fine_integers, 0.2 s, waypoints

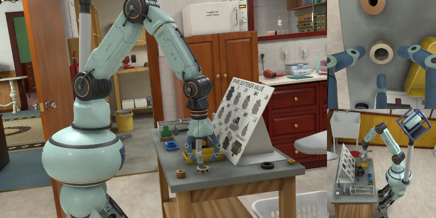R 340 -308 44, 0 0 -100, 38 92 0, 58, tips 0 -37 147, 32 19 147, -32 18 146. Base. Camera 99 -1384 449, 11 97 -19, 99 -13 -9
33970,-30763,4361,-6110,-30799,-43,5776,0,-3698,14704,3202,1853,14658,-3173,1837,14634,0,0,0

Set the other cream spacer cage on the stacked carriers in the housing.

33899,-30693,3061,-6105,-30805,-35,5779,0,-3697,14709,3195,1859,14665,-3237,1868,14658,-6,2,-1
